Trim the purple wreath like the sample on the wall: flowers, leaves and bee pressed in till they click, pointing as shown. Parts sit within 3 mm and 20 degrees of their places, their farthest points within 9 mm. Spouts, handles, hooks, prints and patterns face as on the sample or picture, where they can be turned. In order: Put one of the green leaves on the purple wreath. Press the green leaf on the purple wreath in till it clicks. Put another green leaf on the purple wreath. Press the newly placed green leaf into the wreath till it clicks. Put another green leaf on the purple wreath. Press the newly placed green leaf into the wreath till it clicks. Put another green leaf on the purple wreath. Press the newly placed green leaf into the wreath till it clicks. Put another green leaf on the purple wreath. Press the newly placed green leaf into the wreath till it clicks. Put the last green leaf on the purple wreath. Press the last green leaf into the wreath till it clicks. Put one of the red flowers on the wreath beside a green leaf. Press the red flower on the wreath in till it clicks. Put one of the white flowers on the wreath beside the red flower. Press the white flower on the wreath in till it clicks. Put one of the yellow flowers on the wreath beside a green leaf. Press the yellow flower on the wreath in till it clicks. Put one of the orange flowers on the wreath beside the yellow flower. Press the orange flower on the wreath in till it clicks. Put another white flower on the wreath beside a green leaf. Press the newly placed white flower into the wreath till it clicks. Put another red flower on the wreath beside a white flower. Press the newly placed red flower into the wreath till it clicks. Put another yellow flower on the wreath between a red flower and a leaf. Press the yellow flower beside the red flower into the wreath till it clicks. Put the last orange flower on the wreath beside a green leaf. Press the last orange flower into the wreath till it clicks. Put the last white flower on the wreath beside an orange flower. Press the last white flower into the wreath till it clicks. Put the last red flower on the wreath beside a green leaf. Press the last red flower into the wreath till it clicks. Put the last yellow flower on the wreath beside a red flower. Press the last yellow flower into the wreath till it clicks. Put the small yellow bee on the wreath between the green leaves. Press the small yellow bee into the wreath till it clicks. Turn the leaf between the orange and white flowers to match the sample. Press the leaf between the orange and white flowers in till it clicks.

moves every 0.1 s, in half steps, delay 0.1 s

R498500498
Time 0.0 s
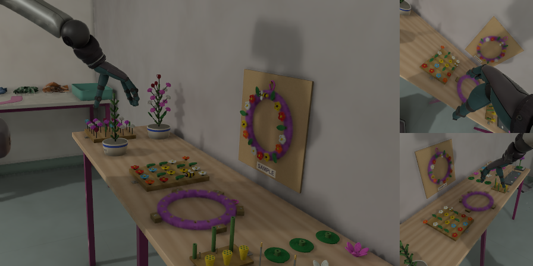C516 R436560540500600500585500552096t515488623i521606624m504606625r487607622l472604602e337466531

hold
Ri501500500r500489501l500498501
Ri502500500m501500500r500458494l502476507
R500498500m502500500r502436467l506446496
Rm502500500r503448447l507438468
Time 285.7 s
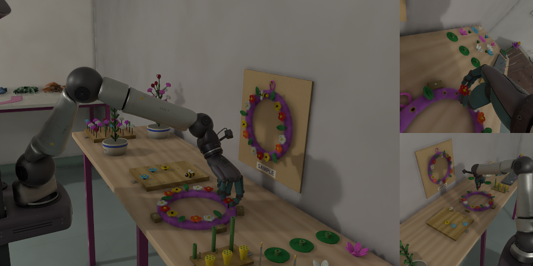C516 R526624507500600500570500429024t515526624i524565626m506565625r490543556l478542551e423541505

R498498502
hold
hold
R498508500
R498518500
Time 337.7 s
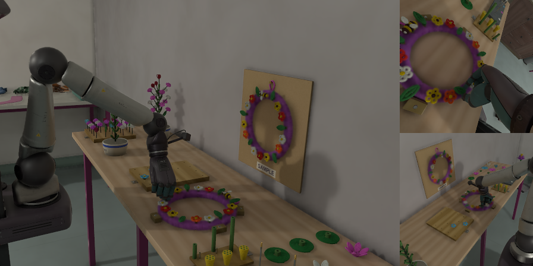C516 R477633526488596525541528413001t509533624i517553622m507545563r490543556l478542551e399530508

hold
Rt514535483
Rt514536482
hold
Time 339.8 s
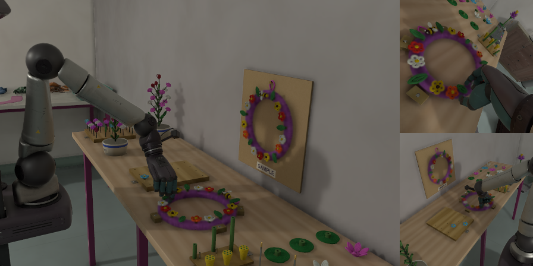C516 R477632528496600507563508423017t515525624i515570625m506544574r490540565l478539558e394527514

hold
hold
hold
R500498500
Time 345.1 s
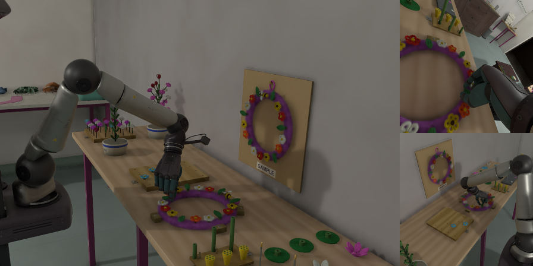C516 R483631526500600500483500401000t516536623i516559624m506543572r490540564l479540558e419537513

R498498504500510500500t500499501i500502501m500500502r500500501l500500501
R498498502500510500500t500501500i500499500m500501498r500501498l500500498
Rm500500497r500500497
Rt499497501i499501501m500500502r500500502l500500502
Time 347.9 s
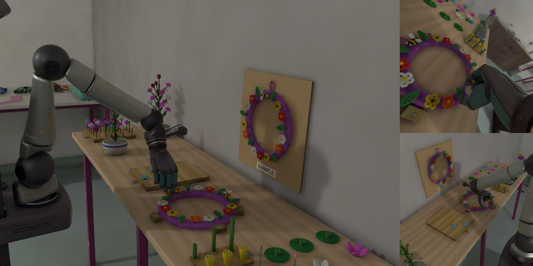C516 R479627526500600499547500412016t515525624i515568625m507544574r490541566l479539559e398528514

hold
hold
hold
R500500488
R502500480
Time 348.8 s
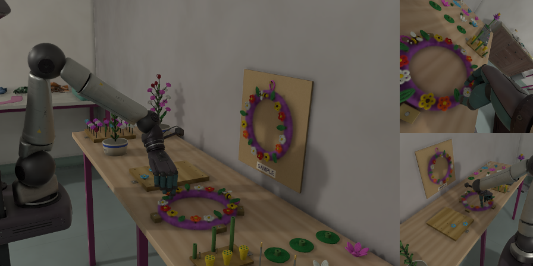C516 R479628523500600500552499415016t515525624i515568625m507544574r490541566l479539559e395527514

R500516500
R498522500
R498528500
R498532500
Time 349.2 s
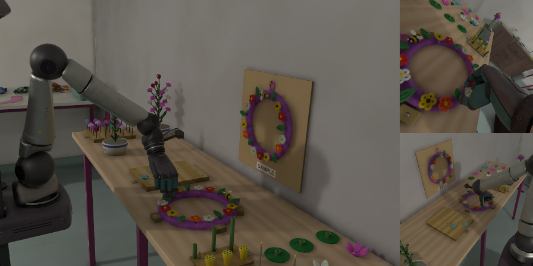C516 R479629523501600500552499415015t515526624i515568625m507544574r490541566l479539559e397527514

R498532498500500502500
hold
Rt501498502
hold
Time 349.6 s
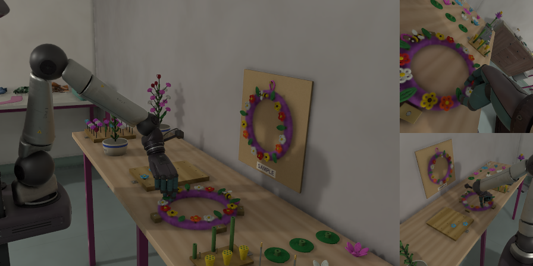C516 R479630523501600501552501415014t514527623i515568625m507544574r490541566l479539559e397528514

Rt502497502
R496530496t502497502
R496526496
R496512496t502496502
R496494496e494500500
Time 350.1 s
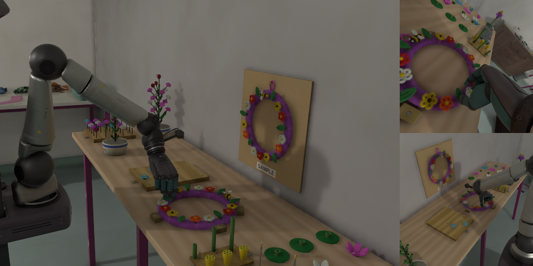C516 R480630523500600502552501415014t514527624i515568625m507544574r490541566l479539559e397528513

R496482498t502496502
R496472502
R490466514t500499500
R482470526t499502499
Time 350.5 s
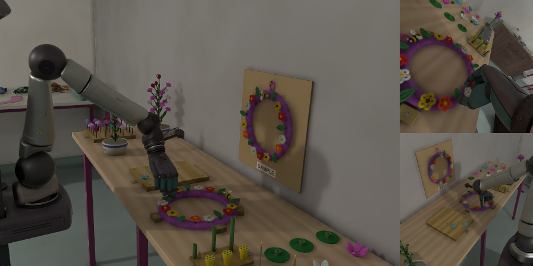C516 R479628523500600501552501415018t516523626i515568625m507544574r490541566l479539559e395528514

R482480526
Rt499502499
hold
hold
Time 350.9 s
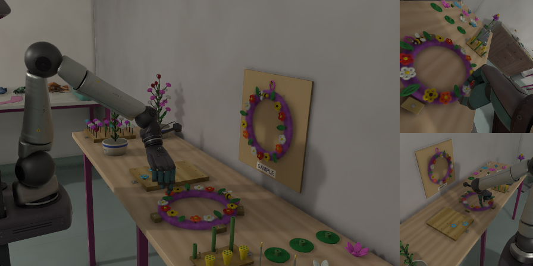C516 R477624526500600500552500415016t516525625i515568625m507544574r490541566l479539559e392526516

hold
R504472500t500493500i500507500
R512444498t500483500i500517500
R526418495
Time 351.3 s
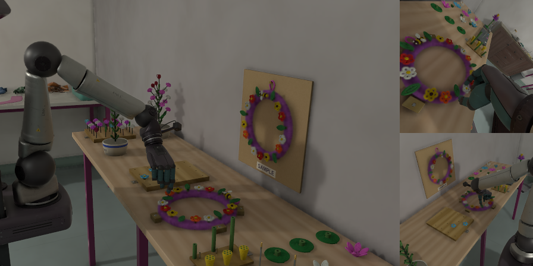C516 R477624527500600500552500415017t515524624i515569625m507544574r490541566l479539559e391526517

R538408491
R554408489e510502488
R564412485e528508477
R570420485
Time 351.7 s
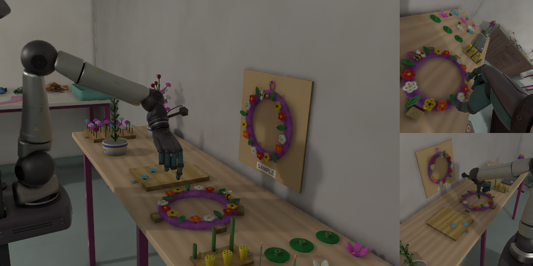C516 R483609526500600500552500415041t515509624i515585625m507544574r490541566l479539559e389526518

R570432483
R562444487
R550458489
R532474493
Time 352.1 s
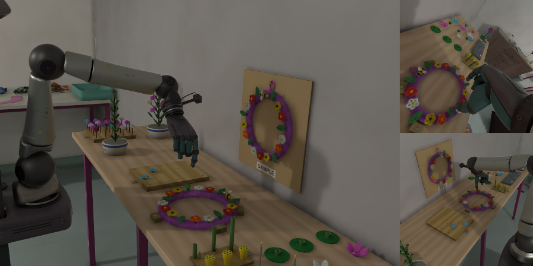C516 R494598523500600500552500415041t515508624i515585625m507544574r490541566l479539559e396528514

hold
hold
hold
hold
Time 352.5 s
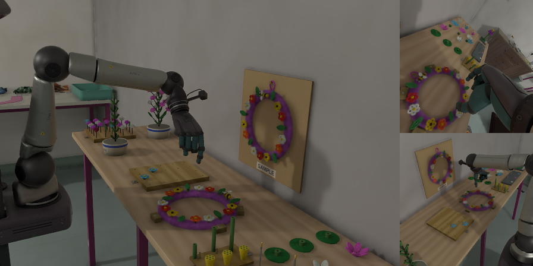C516 R497596523500600500552500415041t515508624i515585625m507544574r490541566l479539559e399529512

hold
hold
hold
hold
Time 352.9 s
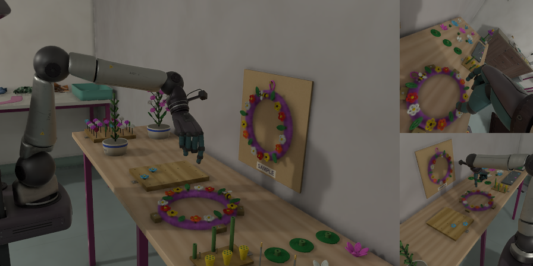C516 R497596523500600500552500415041t515508624i515585625m507544574r490541566l479539559e399529512

hold
hold
hold
hold
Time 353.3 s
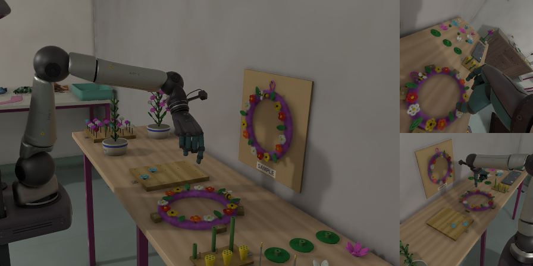C516 R497596523500600500552500415041t515508624i515585625m507544574r490541566l479539559e399529512

done
